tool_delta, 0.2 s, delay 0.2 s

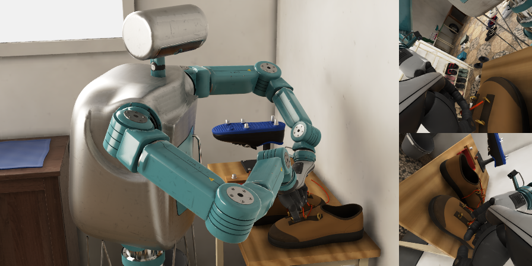R 249 697 1305, 40 90 -17, 15 11 98, 4, tips 18 33 106, 18 61 108, 6 43 74. L 273 722 1406, 21 96 -18, 54 4 84, 0, tips 18 -40 106, 19 -50 108, 7 -45 63. Base. Camera 817, -1 32 95, 100 2 0

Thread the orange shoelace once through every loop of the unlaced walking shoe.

R500500500500500500501t500500500i500500500m500500500 L503499503495502503500t500494497i501506496m500500500
